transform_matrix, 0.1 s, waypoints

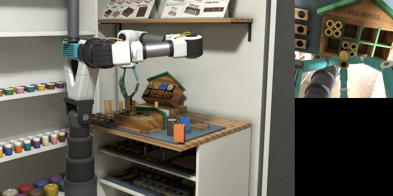R 258 -41 1014, 0 0 -100, -18 -98 -1, 17, tips 0 -15 199, 13 7 199, -12 7 199. Base. Camera -899 -1743 1370, 59 79 -18, 80 -60 0
matrix: 0.984 -0.180 0.002 0.258 -0.180 -0.984 0.005 -0.041 0.001 -0.005 -1.000 1.014; gripper: 0.017; thumb: 0.000 -0.015 0.199; index: 0.013 0.007 0.199; middle: -0.012 0.007 0.199
base: 0.000 0.000 0.000

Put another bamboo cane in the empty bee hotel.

matrix: 0.985 -0.171 0.003 0.258 -0.171 -0.985 0.000 -0.041 0.003 0.000 -1.000 1.007; gripper: 0.003; thumb: 0.000 -0.005 0.196; index: -0.001 -0.001 0.193; middle: 0.002 -0.001 0.194
